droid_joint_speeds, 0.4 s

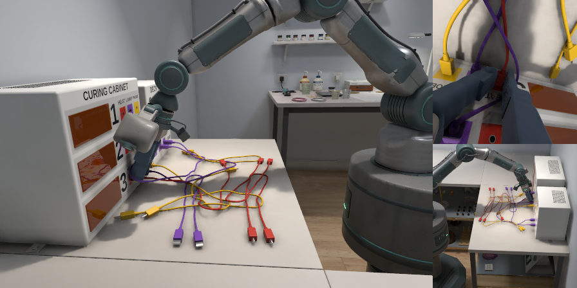R joints -38 44 79 1 34 13, 622 457 51, 31 24 -92, -43 90 10, 15. Torso joints 38. Base. Camera 164 904 314, 45 -84 -30, -88 -47 -3

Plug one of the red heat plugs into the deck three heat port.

[-0.01, -0.02, 0.01, 0.00, 0.01, 0.00, 0.70, 0.000, 0.000, 0.000, 0.000]
